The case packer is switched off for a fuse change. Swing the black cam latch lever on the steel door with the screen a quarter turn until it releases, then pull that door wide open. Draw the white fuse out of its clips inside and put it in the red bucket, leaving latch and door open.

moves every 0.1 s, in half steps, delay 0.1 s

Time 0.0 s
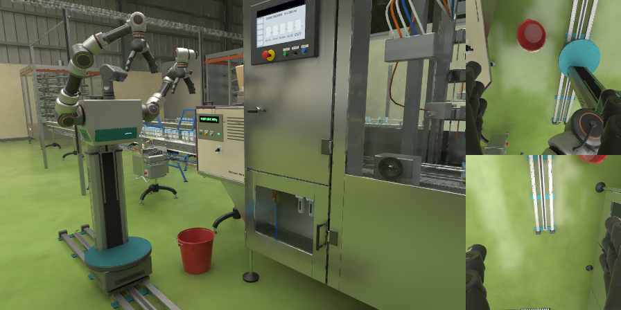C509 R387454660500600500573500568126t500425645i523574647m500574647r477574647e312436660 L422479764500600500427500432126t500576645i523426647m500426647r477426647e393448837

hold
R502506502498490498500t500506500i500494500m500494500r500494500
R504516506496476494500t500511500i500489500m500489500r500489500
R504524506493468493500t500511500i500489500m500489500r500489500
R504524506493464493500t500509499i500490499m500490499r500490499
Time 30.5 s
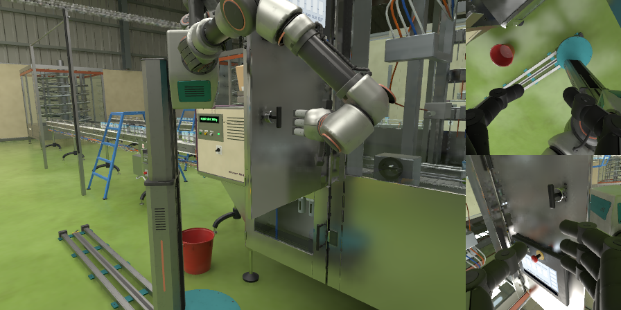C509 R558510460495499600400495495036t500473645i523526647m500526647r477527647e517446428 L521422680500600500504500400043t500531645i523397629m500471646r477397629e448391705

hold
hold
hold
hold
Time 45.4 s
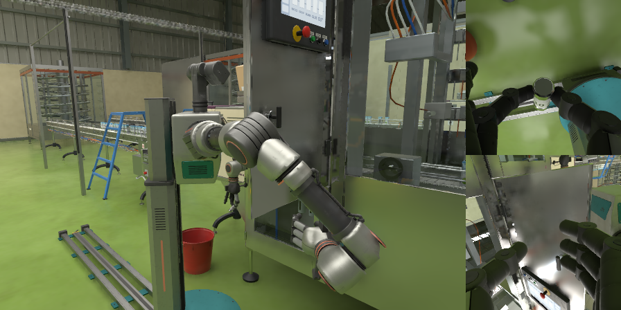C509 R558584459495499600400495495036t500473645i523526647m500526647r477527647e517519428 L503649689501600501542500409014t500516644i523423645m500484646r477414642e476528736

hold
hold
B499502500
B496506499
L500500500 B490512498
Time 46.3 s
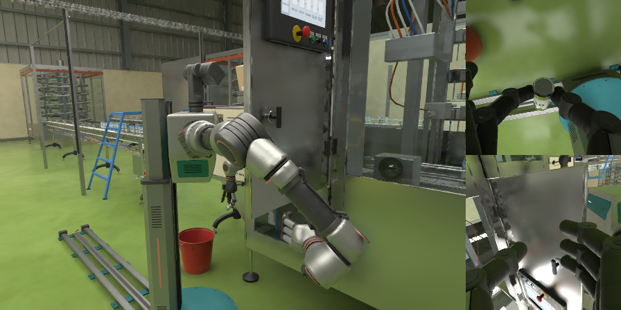C509 R551584465496499600400495496036t500473645i523526647m500526647r477527647e509519435 L497649696501600501541501409014t500516644i523423645m500484646r477414642e470528743

B466540496
B462543495
B460546494
B457549493
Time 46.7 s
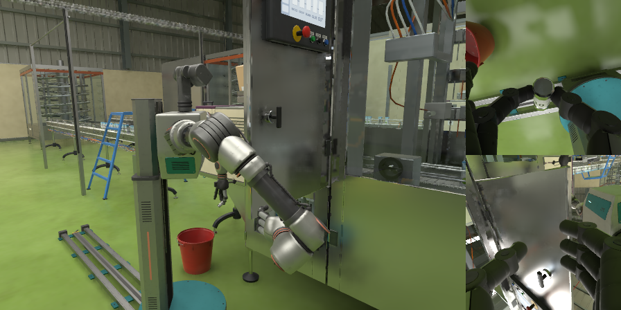C509 R534584481497499600400495497036t500473645i523526647m500526647r477527647e492519450 L484649712500600501540501408014t500516644i523423645m500484646r477414642e457528760

B455550493
B454551494
B453552494
B453551494
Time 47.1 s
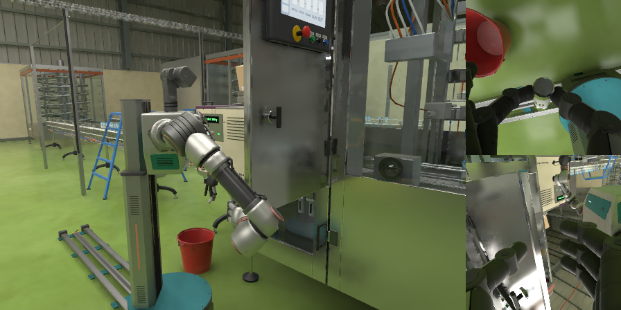C509 R511584500499499600400495499036t500473645i523526647m500526647r477527647e469519471 L466649732501600501538501408014t500516644i523423645m500484646r477414642e440528781

B454549494
B456547494
B458545494
B461542494
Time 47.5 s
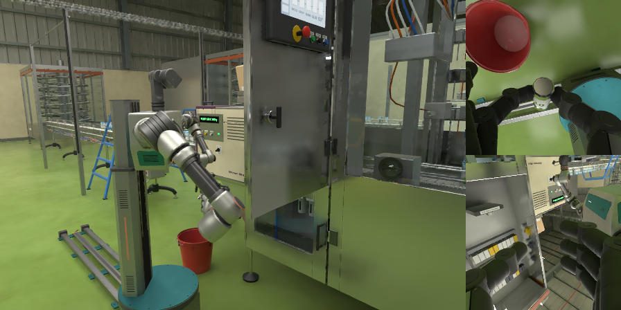C509 R489584521501499600400495501036t500473645i523526647m500526647r477527647e445519492 L447649754501600501537500407014t500516644i523423645m500484646r477413642e423528802

B464538495
B467533496
B472528496
B478523497
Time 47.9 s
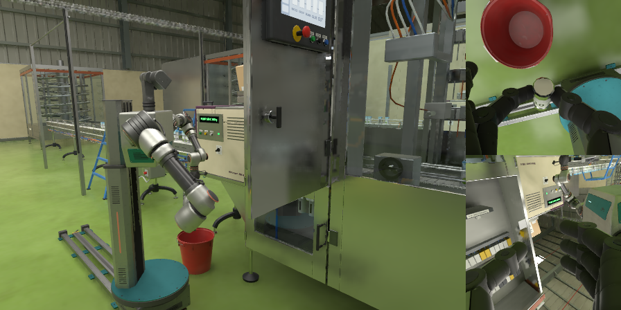C509 R471584537503499600400495503036t500473645i523526647m500526647r477527647e427519509 L433649770501600501535500406014t500516644i523423645m500484646r477413642e409528819

B483517498
B488511499
B495506499
hold
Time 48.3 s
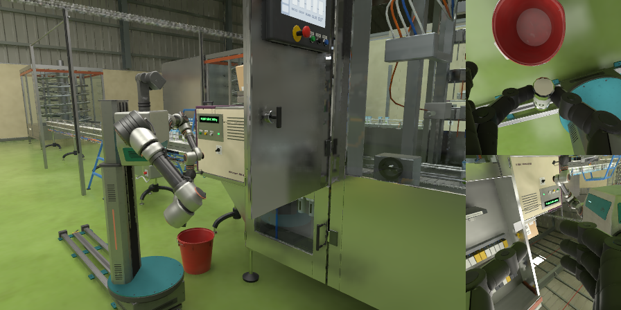C509 R462584545503499600400495503036t500473645i523526647m500526647r477527647e418519517 L426649778501600501534500406014t500516644i523423645m500484646r477413642e402528827

hold
hold
hold
hold
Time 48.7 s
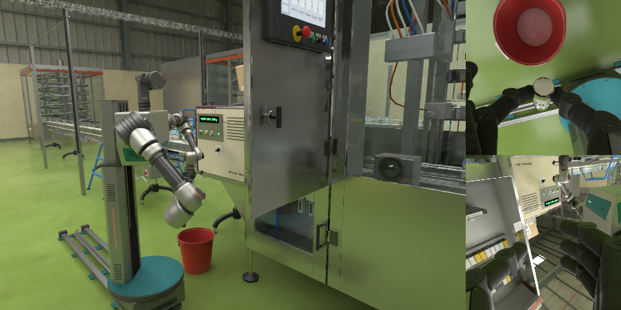C509 R462584544503499600400495503036t500473645i523526647m500526647r477527647e418519517 L426649778501600501534501406014t500516644i523423645m500484646r477413642e403528828

hold
hold
hold
hold
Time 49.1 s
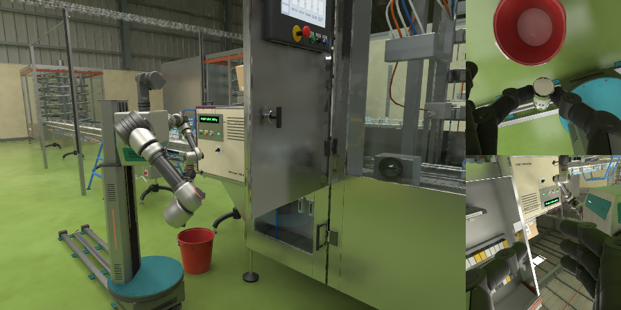C509 R462584545503499600400495503036t500473645i523526647m500526647r477527647e418519517 L426649778501600501534501406014t500516644i523423645m500484646r477413642e402528828

R500502500 L500502500
R500510500e500510500 L500510500e500508500
R500518500e500518500 L500518500e500518500
R500526500e500526500 L500526500e501526498
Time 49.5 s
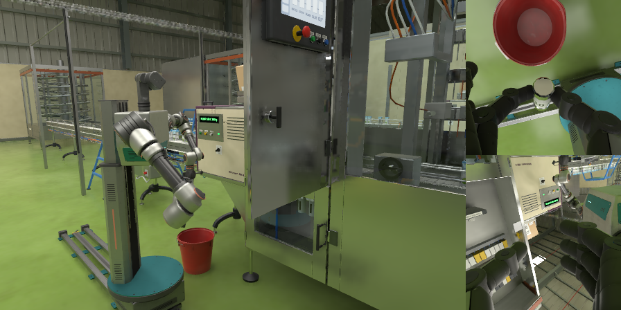C509 R462585545503499600400495503036t500473645i523526647m500526647r477527647e418520517 L426650778501600501534500406014t500516644i523423645m500484646r477413642e402529828

R500534500e498536499 L500534500e500534500
R500542500e500542500 L500542500e500542500
R500550500e504548501 L500548500e497548500
R500554500e506550502 L500552500e497554500
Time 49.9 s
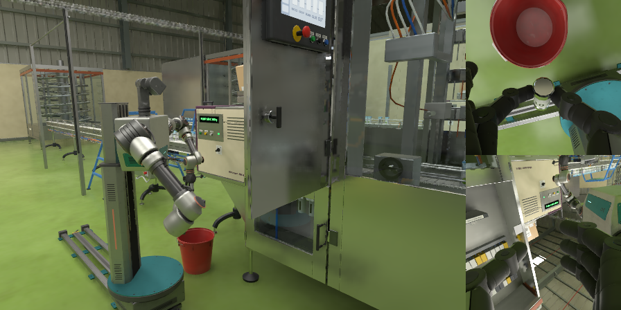C509 R462593545503499600400495503036t500473645i523526647m500526647r477527647e418527517 L426658778501600501534500406014t500516644i523423645m500484646r477413642e402537828

R501548498e503548500 L500548500e497550500
R501540498e500540500 L500540500e500540500
R500538500e500536500 L500538500e500538500
R500534500e500534500 L500534500e500534500
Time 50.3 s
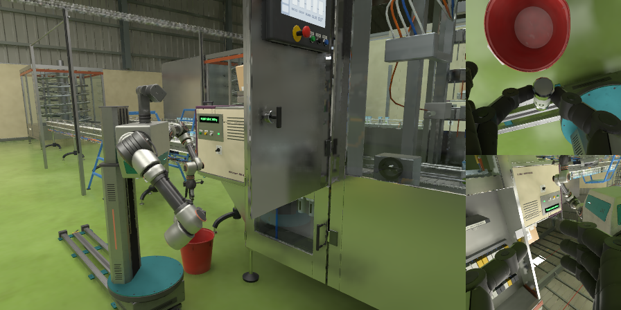C509 R462603545503499600400495503036t500473645i523526647m500526647r477527647e419538517 L426668778501600501534501406014t500516644i523423645m500484646r477413642e402548828

R500532500e500532500 L500532500e500532500
R500532500e497532500 L500530500e503530500
R500540500e500540500 L500540500e500540500
R500542500e500542500 L500542500e500542500
